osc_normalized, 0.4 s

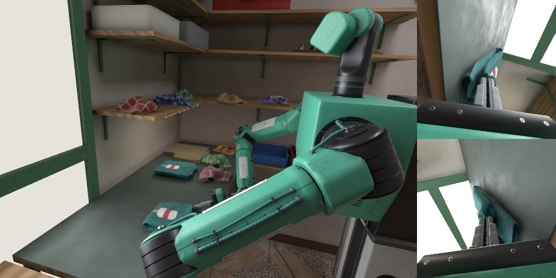R 496 -84 840, 92 26 -30, -30 -4 -95, 3. L 473 39 840, 94 -14 -32, 32 0 95, 3. Base. Camera 244 720 1387, 25 -93 -28, -96 -28 5

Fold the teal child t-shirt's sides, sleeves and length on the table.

[-0.040, 0.011, -0.006, -0.004, -0.010, -0.014, 1.00, -0.033, -0.001, 0.001, -0.004, -0.011, 0.000, 0.90, 0.000, 0.000, 0.000]
